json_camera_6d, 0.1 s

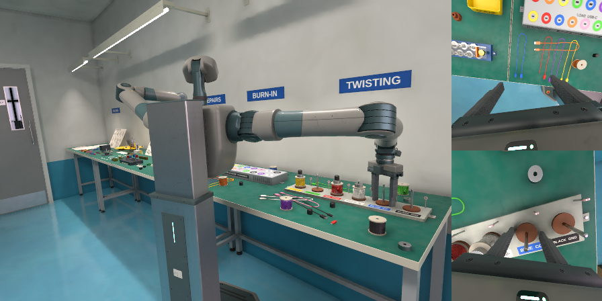R 670 213 1101, 6 99 16, 31 13 -94, 70. L -274 -83 1719, 6 99 16, 84 3 -53, 128. Base. Camera 456, -6 -99 -16
{"right": {"position": [0.670, 0.213, 1.101], "rotation": [0.947, -0.110, 0.301, 0.314, 0.133, -0.940], "gripper": 0.070}, "left": {"position": [-0.274, -0.083, 1.719], "rotation": [0.531, -0.166, 0.831, 0.845, 0.030, -0.534], "gripper": 0.128}, "base": [0.000, 0.000, 0.000]}

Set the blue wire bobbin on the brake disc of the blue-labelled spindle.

{"right": {"position": [0.667, 0.183, 1.097], "rotation": [0.947, -0.111, 0.301, 0.314, 0.133, -0.940], "gripper": 0.070}, "left": {"position": [-0.274, -0.083, 1.719], "rotation": [0.531, -0.166, 0.831, 0.845, 0.030, -0.534], "gripper": 0.128}, "base": [0.000, 0.000, 0.000]}
